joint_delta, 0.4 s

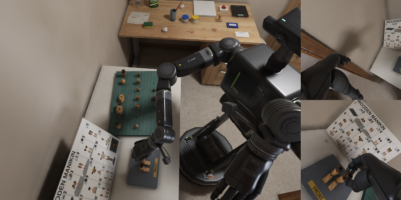R joints 79 8 -94 73 42 -74 84, 590 8 127, 4 -1 -100, 98 -17 4, 16, tips 15 29 124, 24 60 125, 6 61 125, -10 42 56, -22 41 51. L joints 124 47 -79 99 81 -115 74, 434 265 527, 0 0 -100, -87 -50 0, 96, tips 15 12 123, 21 -106 124, 4 -106 125, -13 -107 122, -28 -104 102. Torso joints 385. Base. Camera 649 271 1050, -22 -51 -83, -91 41 -1

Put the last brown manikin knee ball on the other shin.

R492500500493498509499486t500517495i498491497m500492497r500501500l501500500 B500500500
